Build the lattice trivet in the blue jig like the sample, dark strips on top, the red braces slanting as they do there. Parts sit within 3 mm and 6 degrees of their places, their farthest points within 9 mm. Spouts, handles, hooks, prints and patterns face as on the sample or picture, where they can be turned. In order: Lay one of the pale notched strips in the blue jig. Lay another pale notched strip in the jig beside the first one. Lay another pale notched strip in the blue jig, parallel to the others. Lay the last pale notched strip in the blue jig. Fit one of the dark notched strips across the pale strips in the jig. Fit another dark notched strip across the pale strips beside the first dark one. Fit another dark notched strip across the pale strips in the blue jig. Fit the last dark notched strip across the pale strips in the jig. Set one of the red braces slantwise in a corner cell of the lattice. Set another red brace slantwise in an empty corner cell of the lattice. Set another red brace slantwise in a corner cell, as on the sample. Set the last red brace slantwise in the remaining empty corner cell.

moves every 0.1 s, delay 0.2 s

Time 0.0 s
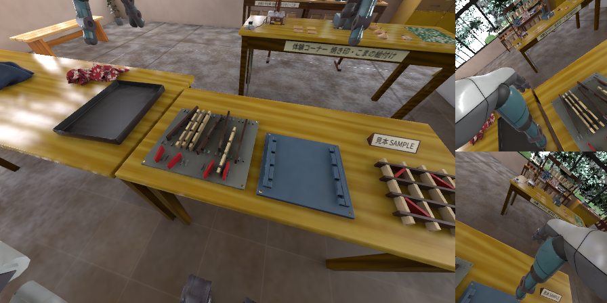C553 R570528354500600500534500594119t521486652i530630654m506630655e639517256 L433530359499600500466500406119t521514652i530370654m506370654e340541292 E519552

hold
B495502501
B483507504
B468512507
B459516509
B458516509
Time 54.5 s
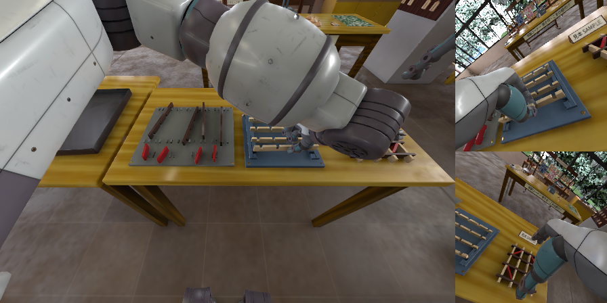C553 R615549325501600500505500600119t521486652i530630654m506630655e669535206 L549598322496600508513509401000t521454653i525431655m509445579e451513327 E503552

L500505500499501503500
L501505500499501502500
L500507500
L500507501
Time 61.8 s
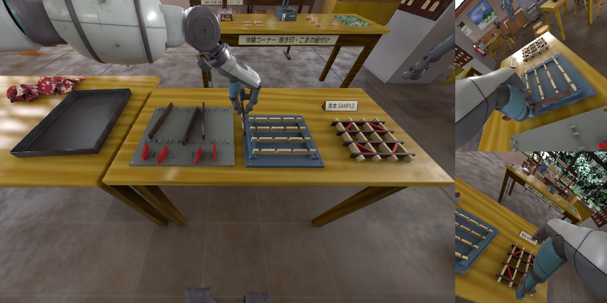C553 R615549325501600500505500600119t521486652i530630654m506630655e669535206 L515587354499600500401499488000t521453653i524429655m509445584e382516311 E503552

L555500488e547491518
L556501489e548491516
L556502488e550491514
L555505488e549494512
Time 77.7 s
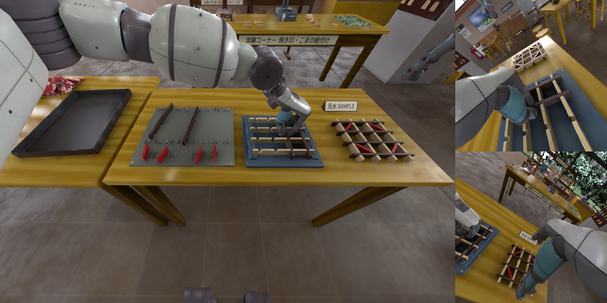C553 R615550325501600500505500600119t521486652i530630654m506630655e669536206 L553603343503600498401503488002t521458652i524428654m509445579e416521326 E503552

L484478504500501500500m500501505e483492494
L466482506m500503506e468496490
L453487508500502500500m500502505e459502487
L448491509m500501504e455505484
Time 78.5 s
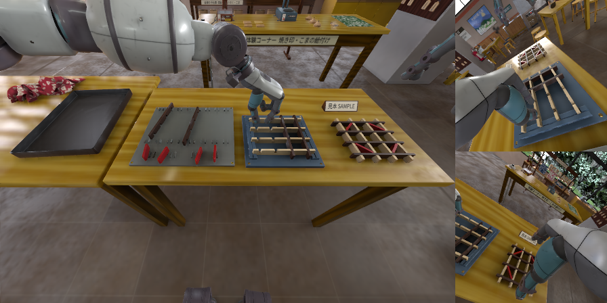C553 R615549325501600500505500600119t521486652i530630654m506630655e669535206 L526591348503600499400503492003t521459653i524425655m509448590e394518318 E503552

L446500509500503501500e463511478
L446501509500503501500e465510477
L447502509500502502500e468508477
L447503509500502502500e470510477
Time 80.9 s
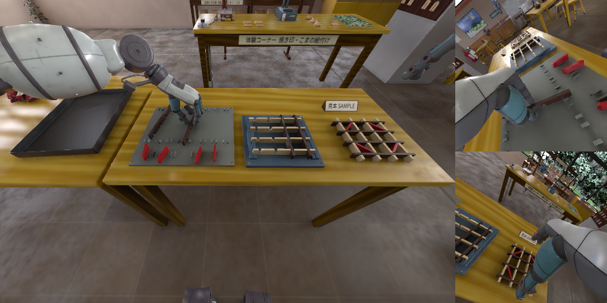C553 R615549325501600500505500600119t521486652i530630654m506630655e669535206 L464603359501600500400501502004t521459653i524425655m509445593e354535290 E503552

L500501500t500498501i500504500
Lt500496501i500506500
L500501499t501495500i501506500
Lt501494500i501507500
Lt500498499i500503499
L500499500t501495498i501506498m500500498
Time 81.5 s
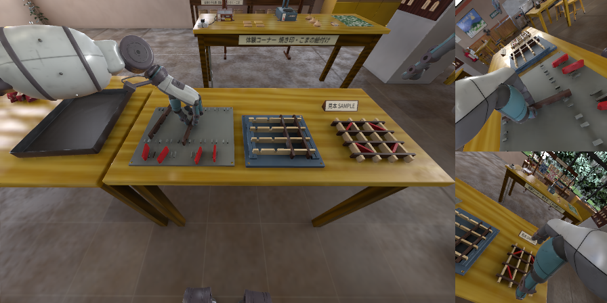C553 R615549325501600500505500600119t521486652i530630654m506630655e669535206 L464604359501600500400501502000t521456654i524430656m509445593e354535290 E503552

L500494501t501493497i501507497m500501496e500495500
L501485500t501492498e500490499
L505474499m500500496e501487500
L512466498m500500496e504484503
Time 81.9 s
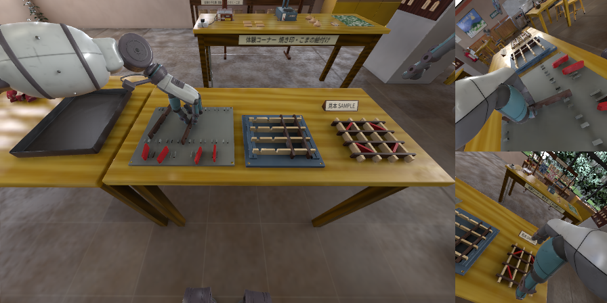C553 R615549325501600500505500600119t521486652i530630654m506630655e669535206 L464602359501600500400501502000t521455653i524431655m509446590e354534290 E503552

L527472494500499500500m500500496
L542479492500498500500m500500496
L550489489500498500500e523488522
L551491490500497500500t501494498m500499497e525484522
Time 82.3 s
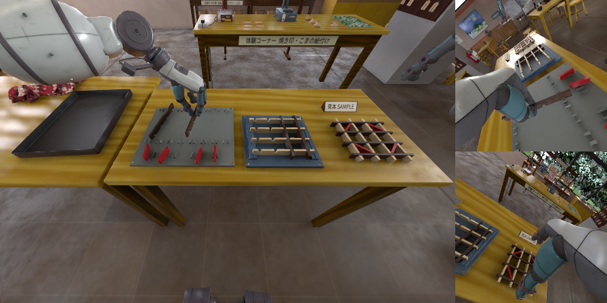C553 R615550325501600500505500600119t521486652i530630654m506630655e669535206 L472591358501600500400501501000t521455653i524431655m509446585e356529292 E503552

L551493490500497500500e528486523
L552494490500497500500e529488523
L552498489e531489523
L552500489500498500500e532489522
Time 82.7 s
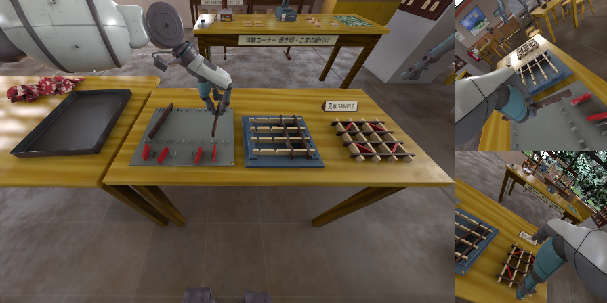C553 R615549325501600500505500600119t521486652i530630654m506630655e669535206 L493587353500600500400500497000t521455653i524431655m509445582e367523301 E503552

L552499490501497499500e535487521
L552501489501497499500e536488520
L551504489500498500500e538491520
L550508489500498500500e541491519
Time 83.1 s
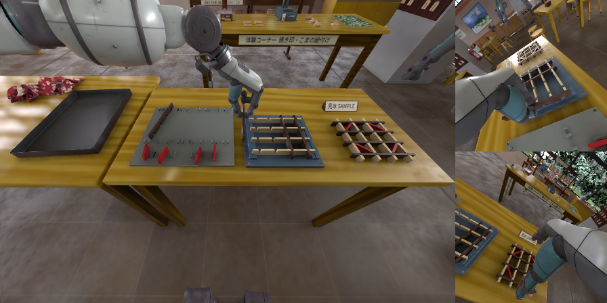C553 R615549325501600500505500600119t521486652i530630654m506630655e669535206 L515586348499600500400499493000t521455653i524431655m509445582e382518311 E503552

L546511491
L538514493501498499500
L521517496
L506516499
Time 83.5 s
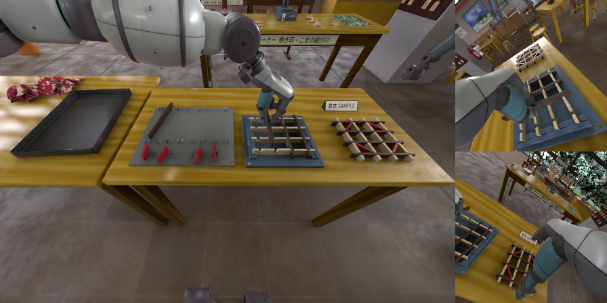C553 R615549325501600500505500600119t521486652i530630654m506630655e669535206 L535590343499600499400499491000t521455653i524431655m509445582e399514319 E503552

L499510500e502503501
hold
hold
hold
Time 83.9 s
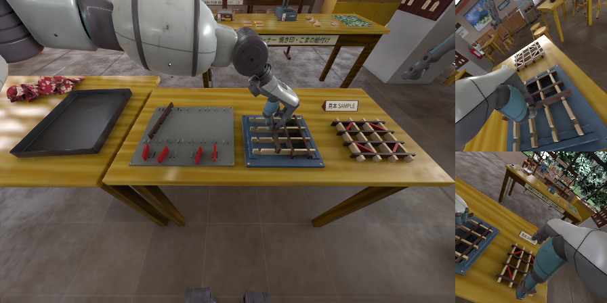C553 R615549325501600500505500600119t521486652i530630654m506630655e669535206 L539595343500600500401500490000t521455653i524431655m509445582e405515321 E503552

L499501501500500499500
L499503501500499497500
L499504501500499497500
L499504500500500497500
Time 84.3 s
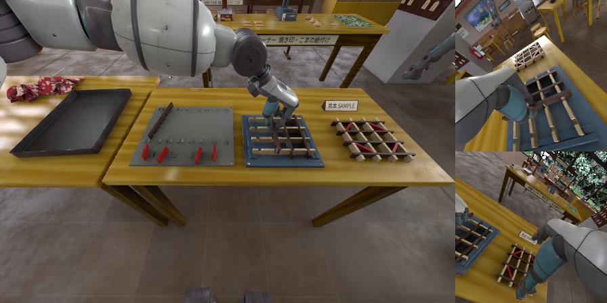C553 R615549325501600500505500600119t521486652i530630654m506630655e669535206 L539595343501600500401501489000t521455653i524431655m509445582e404515321 E503552

L500505500500500498500
L500506500
L500507500
L500507500
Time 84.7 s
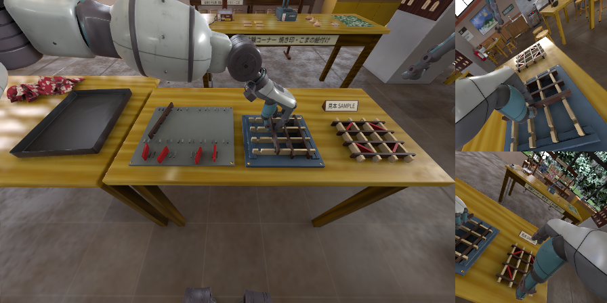C553 R615549325501600500505500600119t521486652i530630654m506630655e669535206 L539597343504600500401504489000t521455653i524431655m509445582e402518321 E503552

L500505500
hold
hold
hold
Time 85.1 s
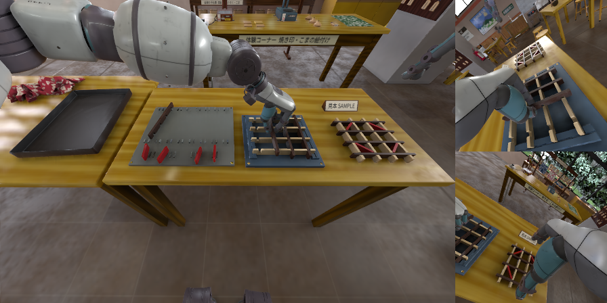C553 R615549325501600500505500600119t521486652i530630654m506630655e669535206 L539599343504600500401504489000t521455653i524431655m509445582e402520322 E503552

Lt501492498i502510497
L500501500501500499500t502484495i503517494
L500502500t502477492i504524490
L499504500t503476491m500500498
L500505500i501524490m500499498
L500507499i496524489m500499498
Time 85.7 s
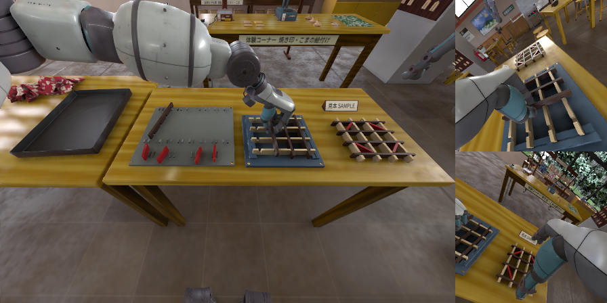C553 R615549325501600500505500600119t521486652i530630654m506630655e669535206 L539600343505600501401505489000t522454653i528432655m509445582e402520321 E503552

L500508499t501478492e502502501
L500508500e502502501
L500507501e500500500
Re500499499 L499506501
